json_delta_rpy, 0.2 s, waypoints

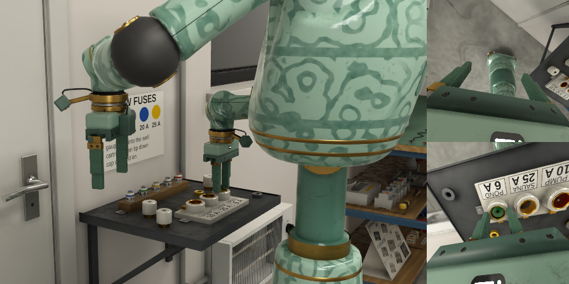R 265 -336 951, 0 -1 -100, 33 95 -1, 37. L 386 143 1096, 0 0 -100, 0 -100 0, 110. Base. Camera -5 1125 1369, 19 -96 -20, -98 -20 1

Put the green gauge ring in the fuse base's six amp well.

{"right": {"position": {"x": 0.3, "y": 0.0, "z": 0.8}, "rotation": {"roll": 0.0, "pitch": -0.1, "yaw": 0.6}, "grip": 0.32}, "left": {"position": {"x": 0.2, "y": -0.4, "z": -0.9}}, "base": {"forward": 0.2, "left": 0.2, "turn_left": 0.0}}
